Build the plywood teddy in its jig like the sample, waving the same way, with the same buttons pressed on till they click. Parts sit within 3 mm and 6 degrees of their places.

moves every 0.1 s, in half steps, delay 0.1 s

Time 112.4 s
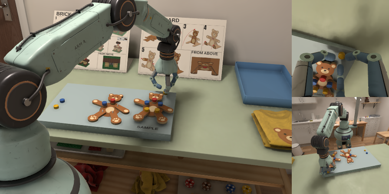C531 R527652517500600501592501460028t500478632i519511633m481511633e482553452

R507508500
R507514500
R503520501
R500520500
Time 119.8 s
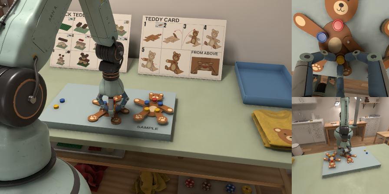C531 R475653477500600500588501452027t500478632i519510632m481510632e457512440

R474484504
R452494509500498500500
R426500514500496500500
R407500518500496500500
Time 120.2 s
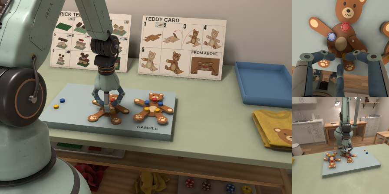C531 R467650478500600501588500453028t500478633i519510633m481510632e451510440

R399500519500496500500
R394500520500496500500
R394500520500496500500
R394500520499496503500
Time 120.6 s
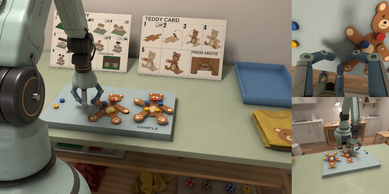C531 R444650483500600500590500456028t500478633i519510633m481510632e438510442

R396500519499496503500
R413500515500496500500
R430500513
R453504508501498502500
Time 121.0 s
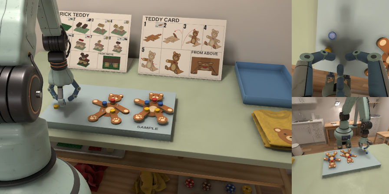C531 R423650487501600500591499458028t500478633i519510633m481510632e428512444

R473508505
R488510503
R497510502
R500506500
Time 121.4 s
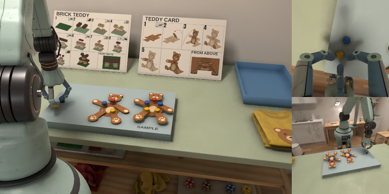C531 R418651488500600500591500459028t500478633i519510633m481510632e426513445

hold
hold
R500512500
R499522498
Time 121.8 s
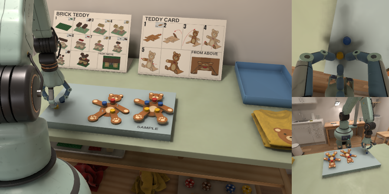C531 R418652488500600501591500459028t500478633i519510633m481510632e426514446

R499524498
R499520498
R500514500
R500508500
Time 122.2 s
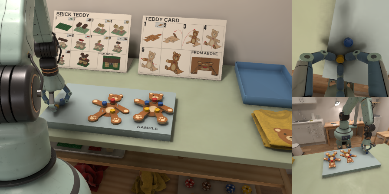C531 R418657488500600500591500459028t500478633i519510633m481510632e426517448

R500504500
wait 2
Rt500506500i495498500m504498500
hold
Rm504498500
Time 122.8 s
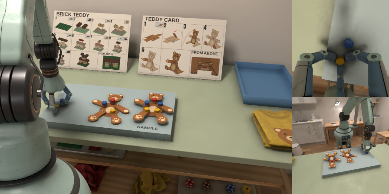C531 R418657488500600501591501459024t500481633i517510633m483510633e425517448

Rt500504500i496497500m504498500
Rt500503500i496497500m504498500
Rt500500499i498499499m502499499
Rt500501497i496498496m504498496
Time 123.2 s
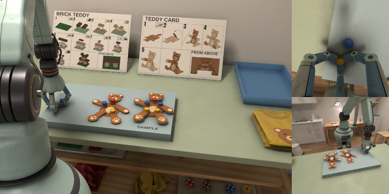C531 R418657488500600501591501459017t500484633i514508633m485508633e425517448

Rt500504496i493496494m507496494
Ri494497496m506496496
Rt500504498m505497497
hold
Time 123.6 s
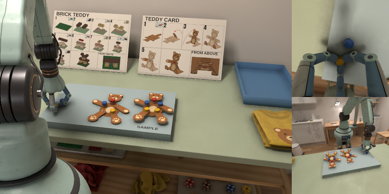C531 R418658488500600501591500459016t500484631i513507631m486508631e425517448

hold
R500492500
R502480499
R512466497
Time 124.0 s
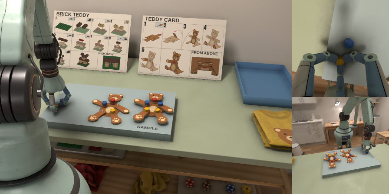C531 R418656488500600501591500459016t500484631i513507631m486508631e426516447

R527458495
R552470488500498500500
R576490482
R598500478498498501500
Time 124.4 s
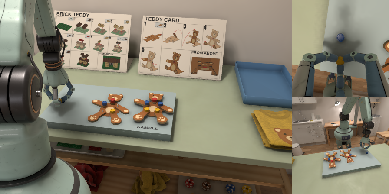C531 R426649486500600501592501460016t500484631i513507631m486508631e432510443

R608502476
R612500474500498500500
R609500474
R594500476499498498500
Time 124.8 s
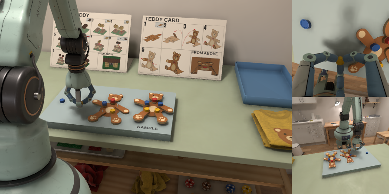C531 R450650480499600501592501461016t500484631i513507631m486508631e445509441

R576500482
R550502490501498497500
R531506492
R514510496
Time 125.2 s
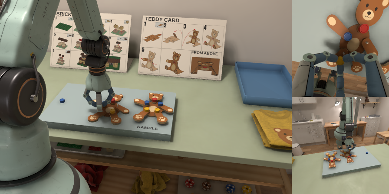C531 R464650476499600501593501462016t500484631i513507631m486508631e452509439

R503512501
R498508501m505496497
hold
hold
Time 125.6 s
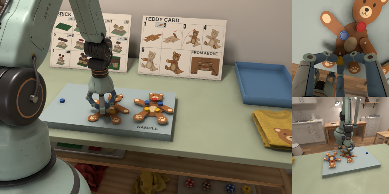C531 R465652476500600501593500462016t500484631i513507631m486507631e452511440

hold
hold
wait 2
R499502510
R497504518
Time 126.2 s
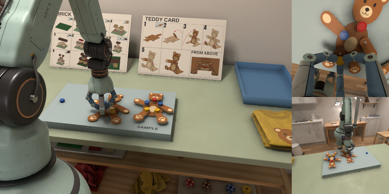C531 R465652476500600501593500462016t500484631i513508631m486507631e452511441

R497506514
R499506506
R501508502
R500508500
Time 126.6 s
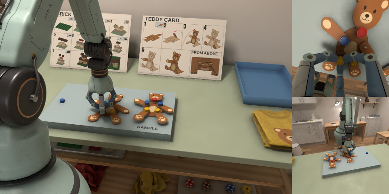C531 R465653479500600500593500462016t500484631i513508631m486507631e452513442

R500508500
R500508500
R500506500
R500504500
